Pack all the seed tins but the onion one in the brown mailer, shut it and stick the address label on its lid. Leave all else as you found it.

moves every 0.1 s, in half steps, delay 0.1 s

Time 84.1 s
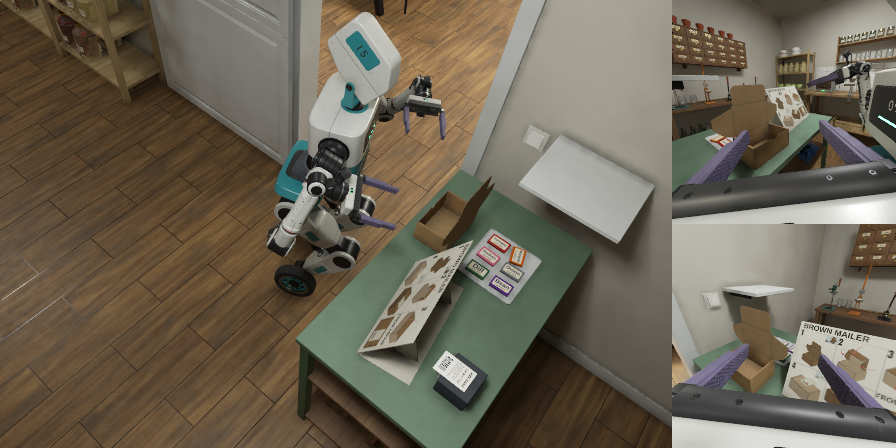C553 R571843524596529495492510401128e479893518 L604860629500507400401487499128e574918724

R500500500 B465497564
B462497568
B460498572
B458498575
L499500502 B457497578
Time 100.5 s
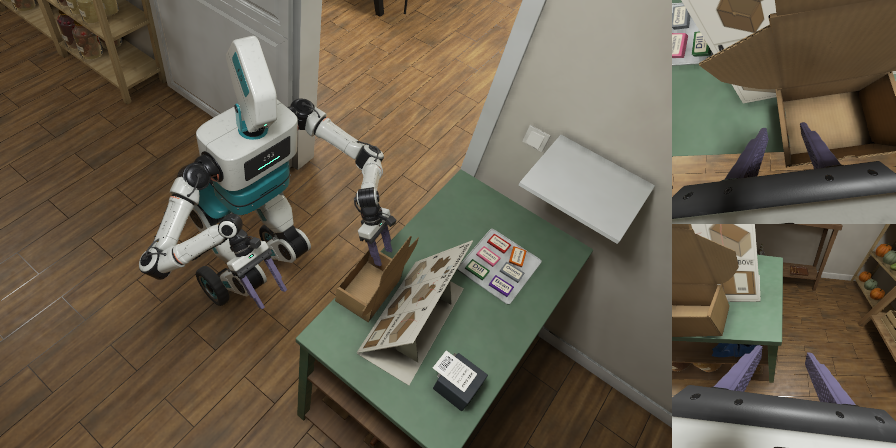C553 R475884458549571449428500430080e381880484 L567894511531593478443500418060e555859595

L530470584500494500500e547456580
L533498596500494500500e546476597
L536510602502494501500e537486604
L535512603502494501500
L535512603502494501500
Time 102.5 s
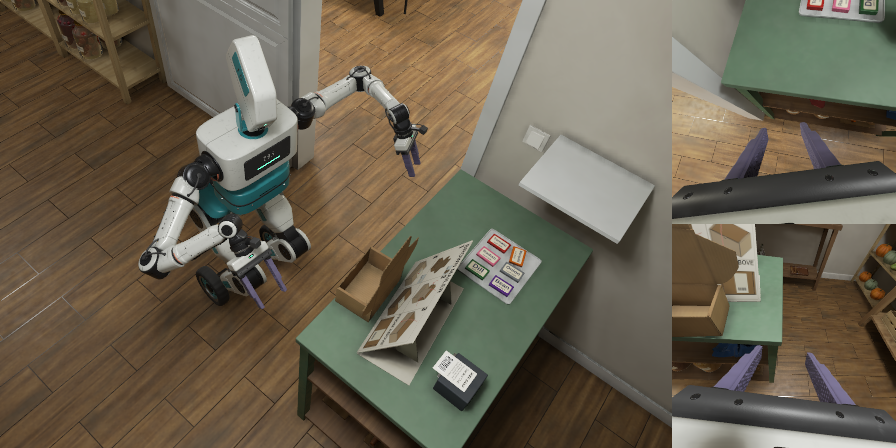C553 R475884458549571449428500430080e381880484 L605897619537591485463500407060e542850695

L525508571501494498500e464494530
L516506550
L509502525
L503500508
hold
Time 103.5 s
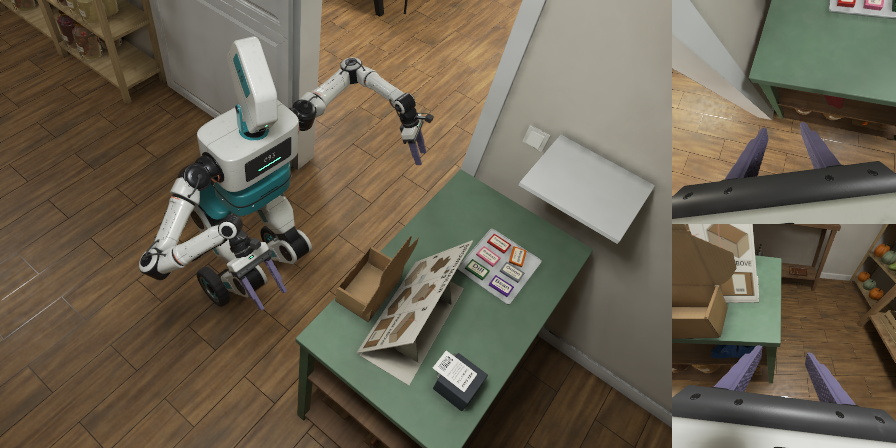C553 R475884455548571448427500432080e382880482 L613898627538591485464500407060e541848695

B543499477
L500500496 B551499473
B558499470
R499502497 B562498467
B564498465
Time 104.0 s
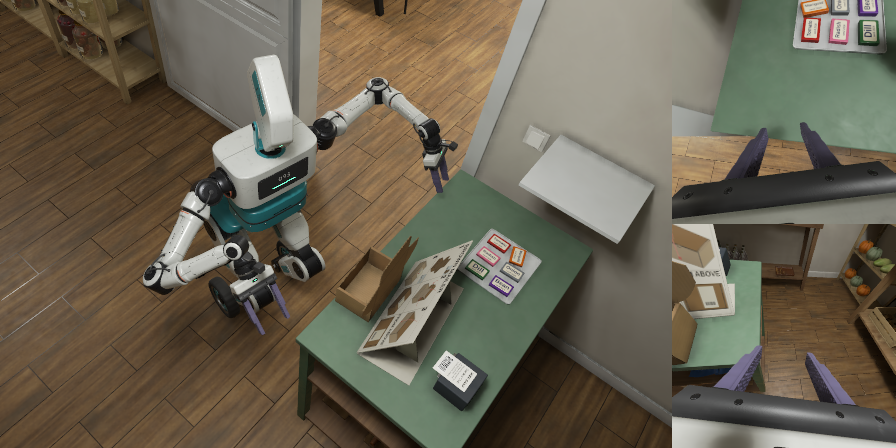C553 R478884429543571444420500440080e388880467 L634899586536591481454500411060e569848661

B564498465
B563498466
B559498468
B553498472
R499498502 B545499476
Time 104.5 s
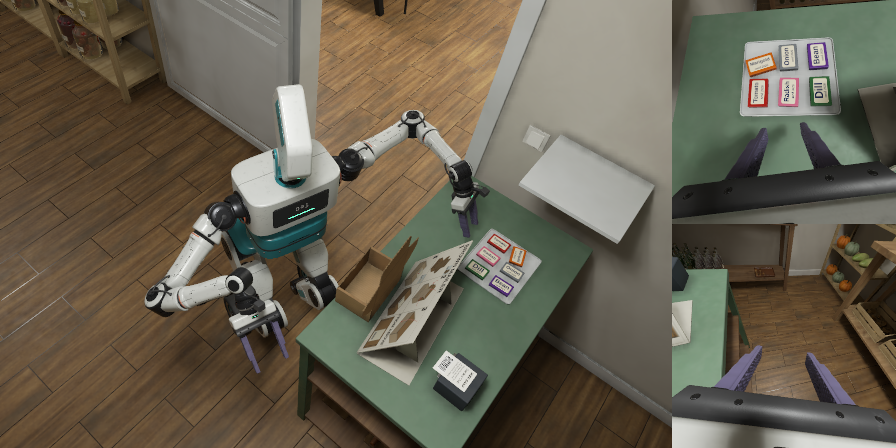C553 R477885400535571439413500450080e392880449 L651899536534591477444500417060e597848618

B536499480
B525500486
R501498503 L500498504 B514500492
R501498503
hold
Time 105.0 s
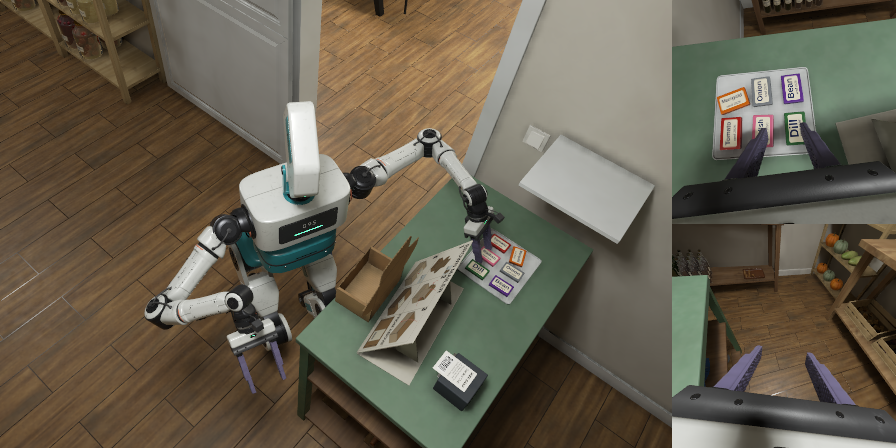C553 R476884389532571437411500455080e394880442 L656899517533591476440500420060e606848602

hold
hold
hold
hold
L498518484500504500509
L496538468500506500500
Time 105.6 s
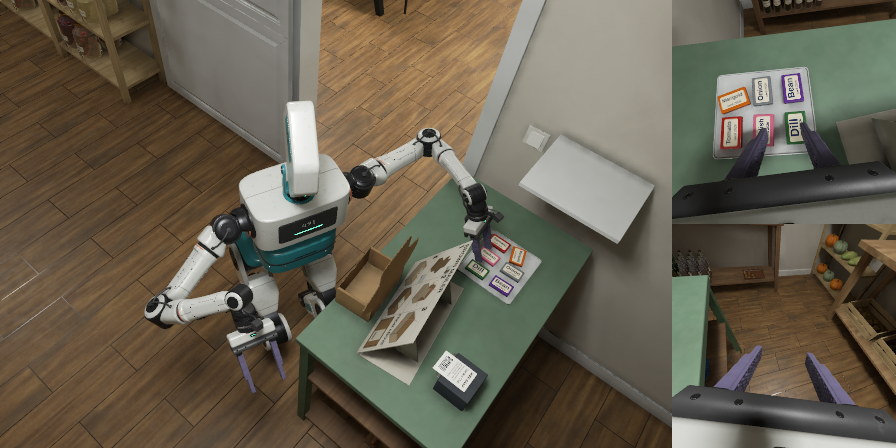C553 R476884390532571437411500454080e394880442 L656900517532591475439500421060e606849602

L494550463502508501500
L495552470500508500500
L497546481
L498536495
L498518499500500500500
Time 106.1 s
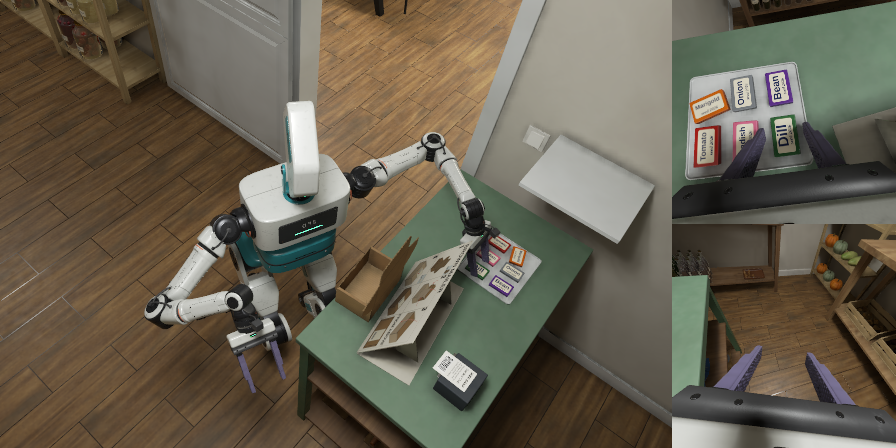C553 R476884390532571437411500454080e394880442 L655913510531591474435500424069e608850598

hold
hold
L500500500500500500469
hold
hold
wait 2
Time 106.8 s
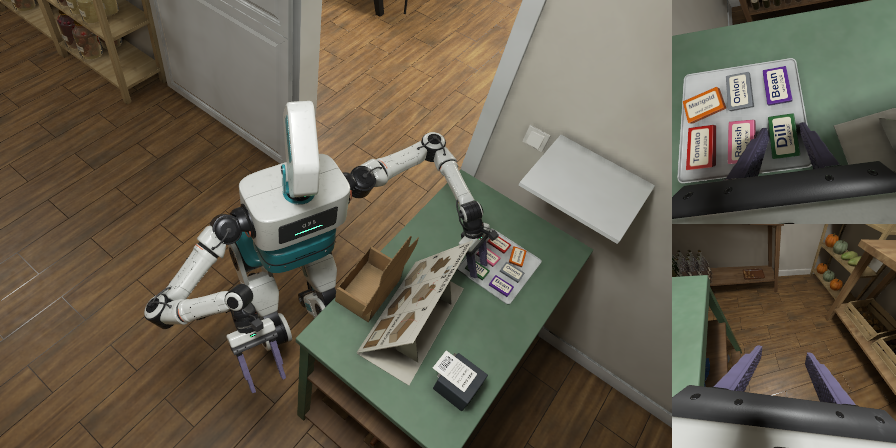C553 R476884390532571437411500454080e394880442 L655913510531591474435500424049e608849598

hold
L503490497
L510470491
L527466477500498500500
L553482457
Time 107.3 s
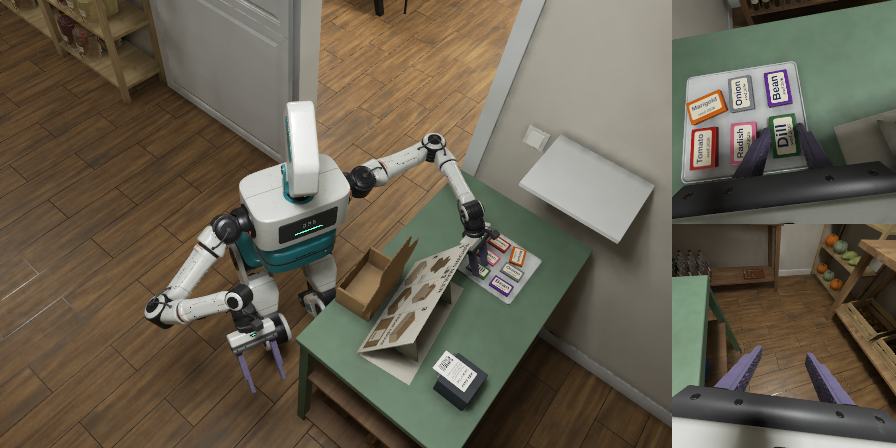C553 R476884390532571437411500454080e394880442 L657909509531591474435500424049e610851595

L567496443500496500500
L570500442
L557504452499496497500
L539514469
L522514483
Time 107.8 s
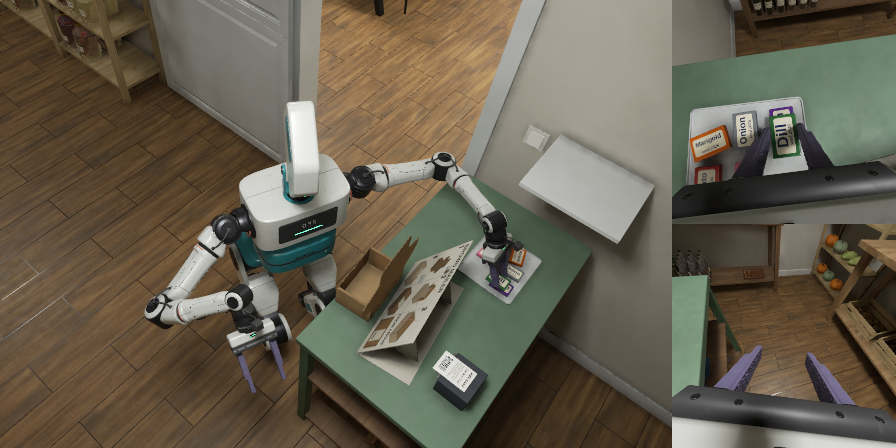C553 R476884390532571437411500455080e394880442 L672909495531592475438499422049e618857578

hold
L501502498
hold
hold
L500500500500500500521
hold
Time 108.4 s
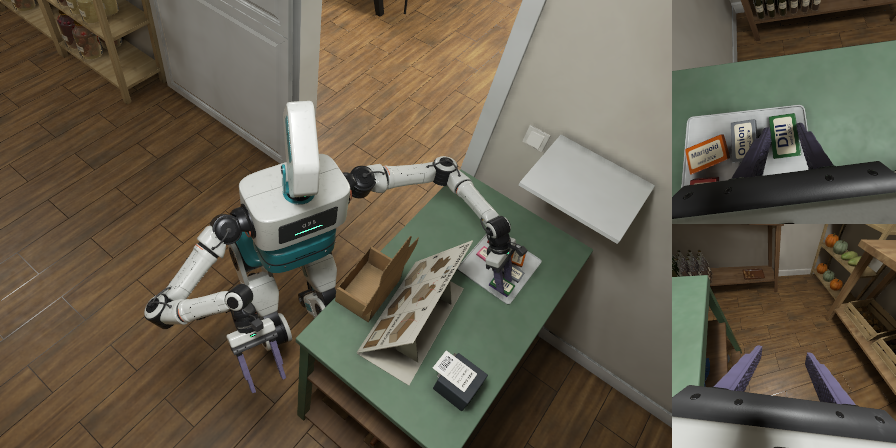C553 R476884390532571437411500454080e394880442 L674910494532591475438500422049e618857577

hold
hold
hold
hold
L500506500502500501500
L500518500505500504500
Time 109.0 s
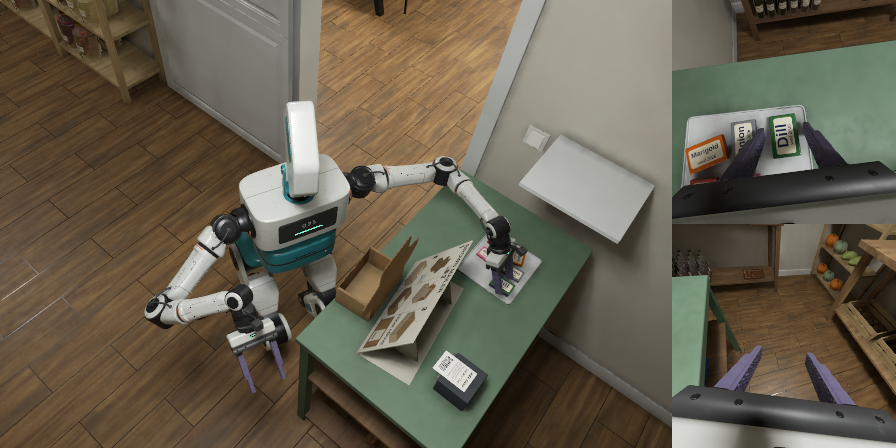C553 R476884390532571437411500454080e394880442 L674911494532591475438500422070e618857576

L500520500504500506500
hold
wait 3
L500500500500500500468
hold
hold
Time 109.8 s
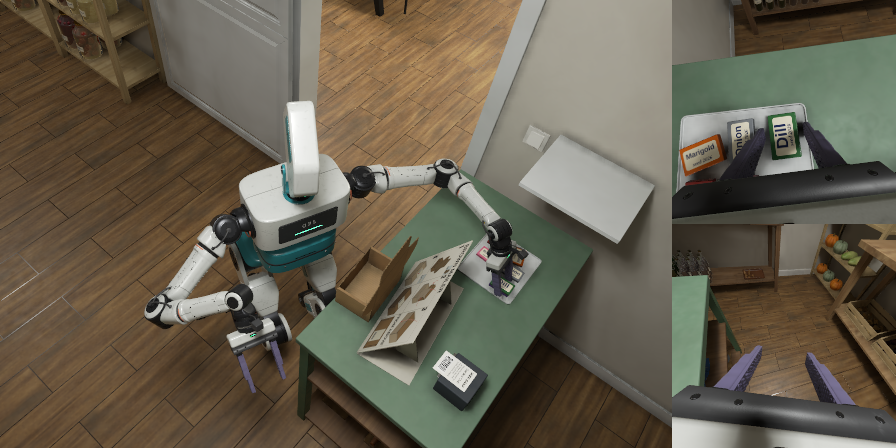C553 R476884390532571437411500454080e394880442 L674913494529593477438500422070e618858575

hold
hold
hold
L499490502
L499470508
L495464528500502500500
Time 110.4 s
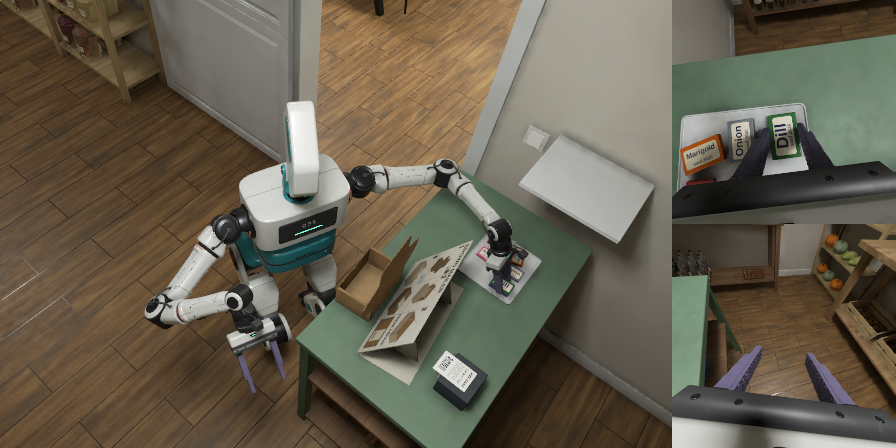C553 R476884390532571437411500454080e394880442 L674912494529593477438500422049e618857575

L488480560500506500500
L484494580500508500500
L481500587500508500500
L480500585502508501500
L482500579501508503500e461480568
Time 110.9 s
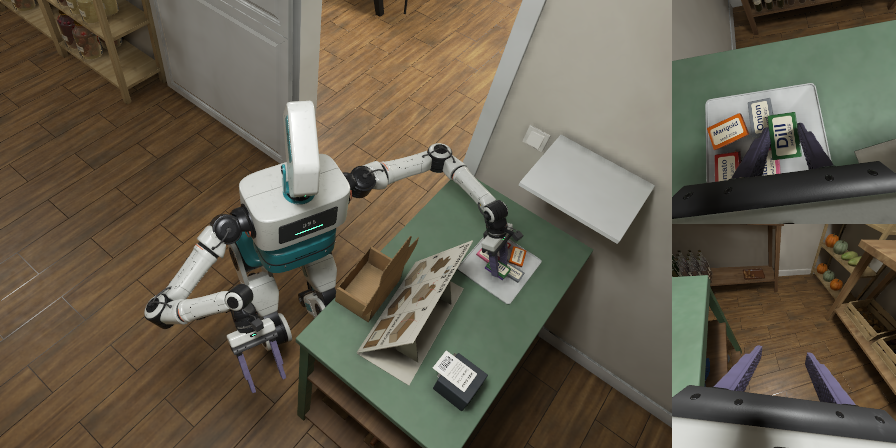C553 R476884390532571437411500454080e394880442 L670908515529593475433501426049e611850595

L486506564
L492514540500502500500
L496516520500502500500
hold
hold
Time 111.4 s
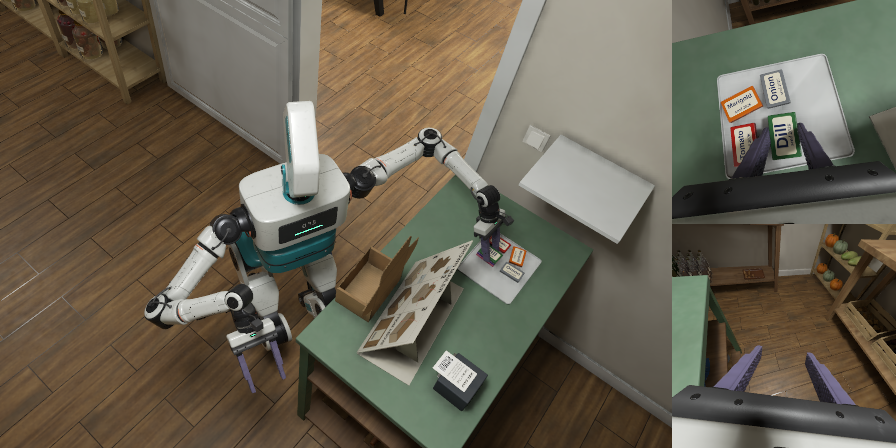C553 R476884390532571437411500454080e394880442 L668910525527593474431500428049e605848603

hold
L500500500500500500520
hold
hold
hold
L502502501
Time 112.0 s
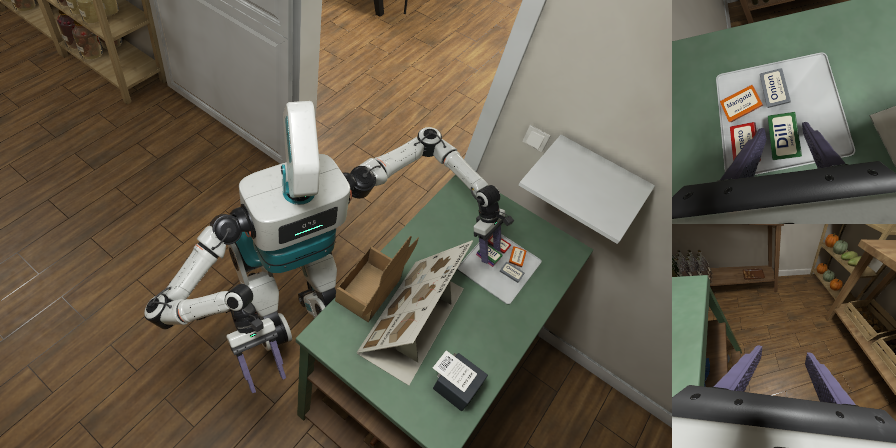C553 R476884390532571437411500454080e394880442 L668910525527593474431500428069e605848603

L500514500499500497500
L498524499496500494500
L499518502
hold
hold
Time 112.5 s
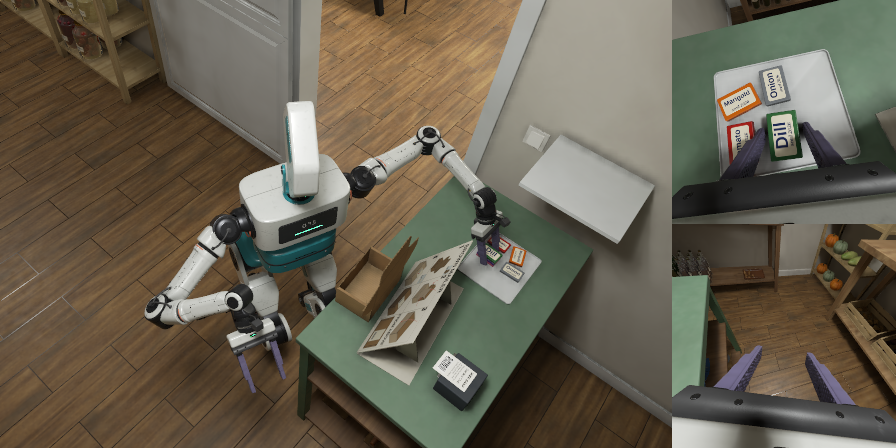C553 R476884390532571437411500454080e394880442 L668914525529591472431500428069e604847604

hold
L500500500
L500500500500500500469
hold
hold
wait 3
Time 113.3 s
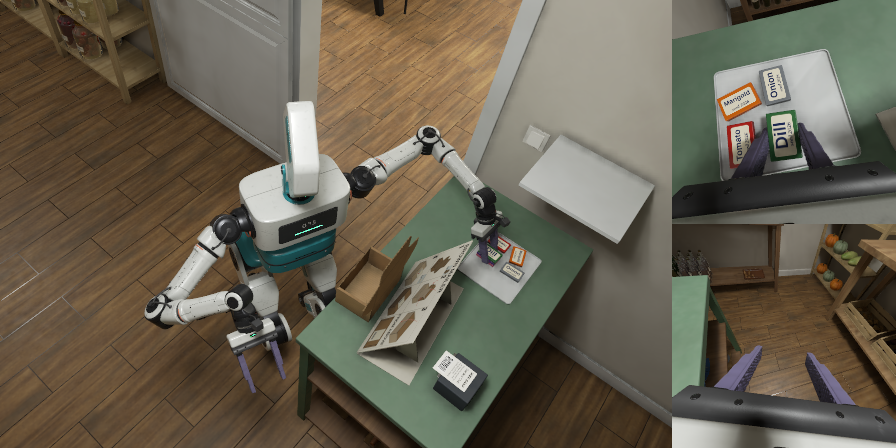C553 R476884390532571437411500454080e394880442 L668914525529591472431500428050e604847604

L500496500
L503480503
L510464508
L526472530500496500500
L543488553500494500500
L547496559498494499500
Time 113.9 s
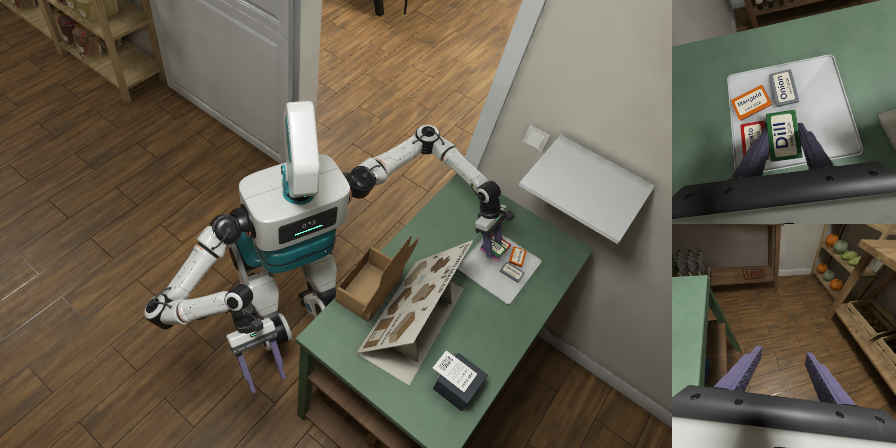C553 R476884390532571437411500454080e394880442 L673909531530592473432500426049e603847605

L545502553500494500500
L532510537501496498500
L518518520
L507512509
L501502503
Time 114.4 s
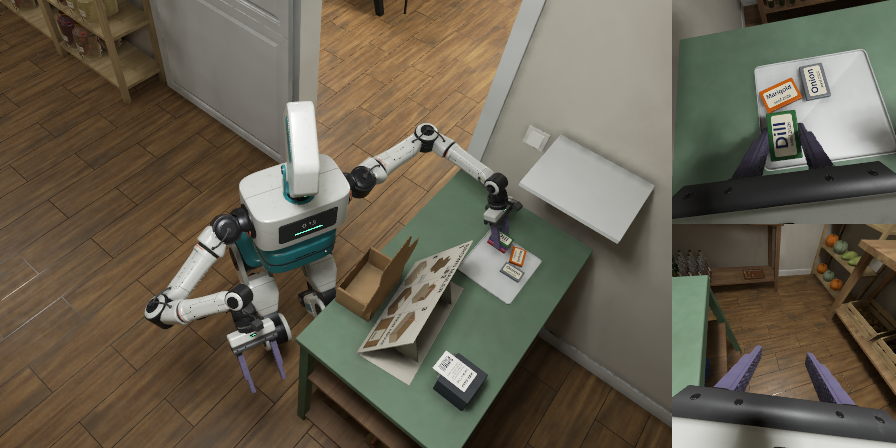C553 R476884390532571437411500454080e394880442 L681911540531591473434500425049e602846606

hold
hold
L500500500500500500523
hold
hold
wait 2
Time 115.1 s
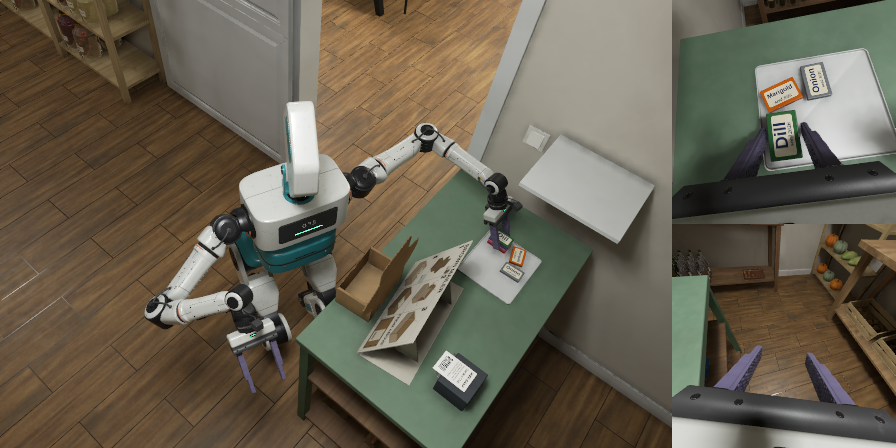C553 R476884390532571437411500454080e394880442 L681911540531591473434500424072e602846606

hold
L500502500
L500508500498500499500e495508507
L500514500495500496500
L500510500
hold
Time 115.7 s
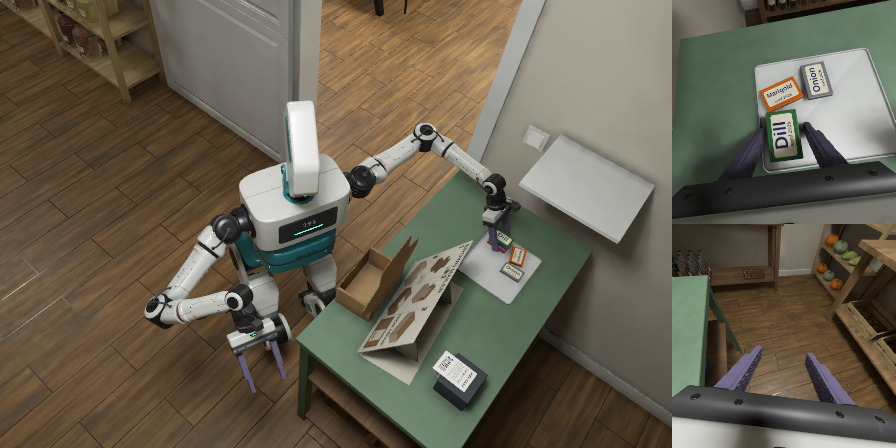C553 R476884390532571437411500454080e394880442 L681913540533590472434500424073e601847608

hold
L500500500500500500466
hold
hold
hold
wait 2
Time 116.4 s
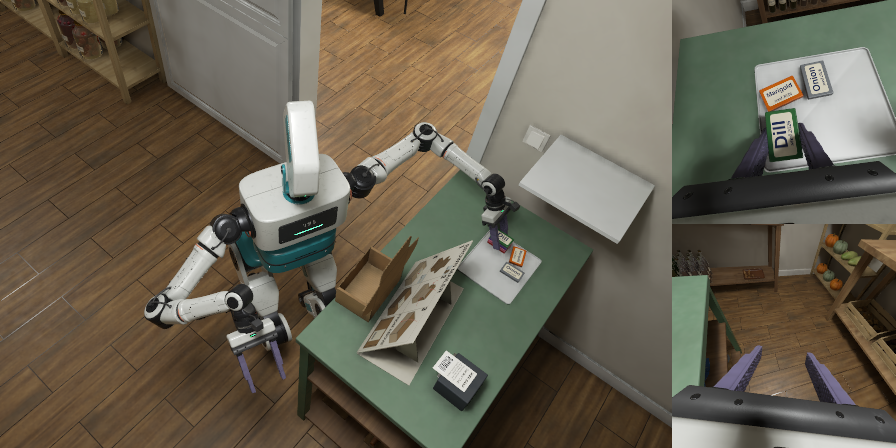C553 R476884390532571437411500454080e394880442 L681913540533590472434500424050e601847608

L501488498500498500500
L503468499500494500500
L506464496500484500500
L509480493500474500500
L512496492500468500500
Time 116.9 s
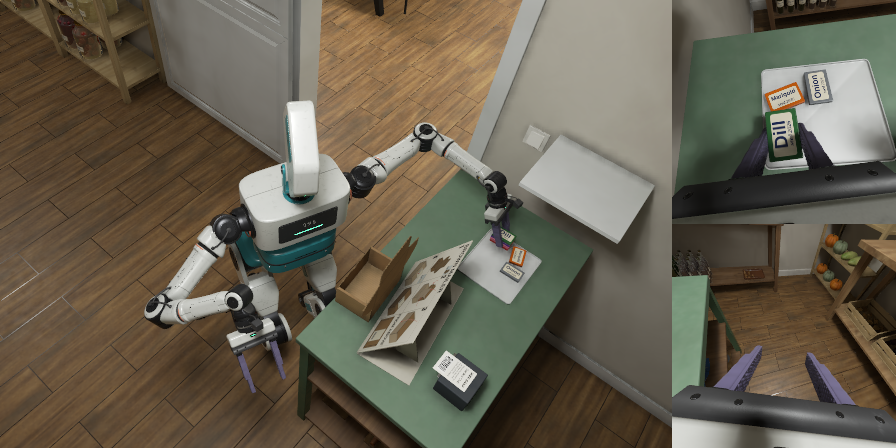C553 R476884390532571437411500455080e394880442 L682908539536590477446500416050e602847606

L512500492499464497500
L512498492499464497500
L512498492500464500500
L513500495500464500500
L511500494500464500500
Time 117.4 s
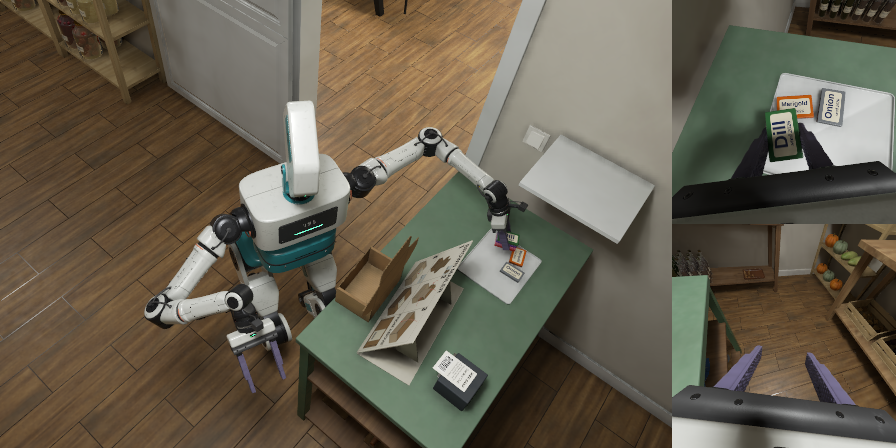C553 R476884390532571437411500455080e394880442 L685908538542590489475500403050e607848601

L512498492500464500500
L512500492500464500500
L509500493501464498500
L509498493501464498500
L509498493500464500500
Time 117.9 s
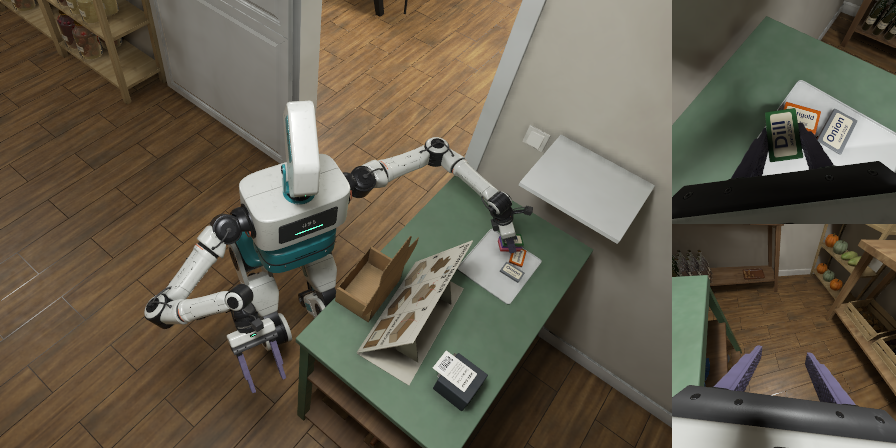C553 R476884390532571437411500455080e394880442 L689908535543590506513500401050e612852592

L509500493500466500500
L509498493500466500500
L509498493500464500500
L509500493501464498500
L509500493501464498500
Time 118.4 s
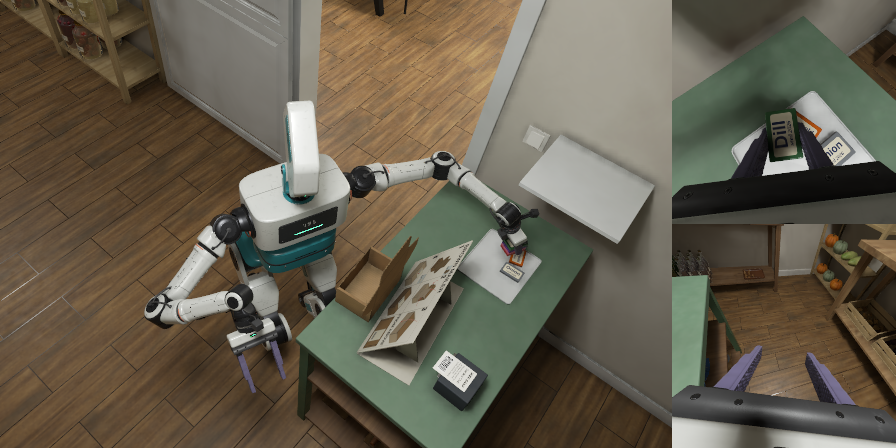C553 R476884390532571437411500455080e394880442 L691908534539590519543500410050e617856579

L508498492500464500500
L508498492500466500500
L508500490501466498500
L508500490501464498500
L508498490501464498500
